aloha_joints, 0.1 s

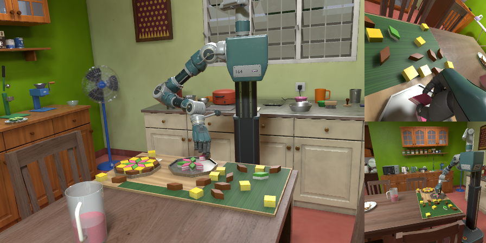R joints -5 55 -33 127 24 -56 27, 355 -161 833, -7 -4 -100, 90 43 -8, 11, tips 15 29 124, 15 65 125, 6 43 72, -10 40 64, -21 39 58. Torso joints 781. Base. Camera 1658 109 1302, -94 -27 -22, -26 96 -6
[-0.094, 0.956, -0.577, 2.214, 0.424, -0.984, 0.477, 0.11, 0.015, 0.029, 0.124, 0.015, 0.065, 0.125, 0.006, 0.043, 0.072, -0.010, 0.040, 0.064, -0.021, 0.039, 0.058, 0.781, 0.000, 0.000, 0.000]

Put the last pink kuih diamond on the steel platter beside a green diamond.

[-0.226, 1.121, -0.543, 2.247, 0.470, -0.823, 0.452, 0.08, 0.015, 0.030, 0.123, 0.015, 0.064, 0.125, 0.006, 0.043, 0.072, -0.010, 0.040, 0.064, -0.021, 0.039, 0.057, 0.781, 0.000, 0.000, 0.000]
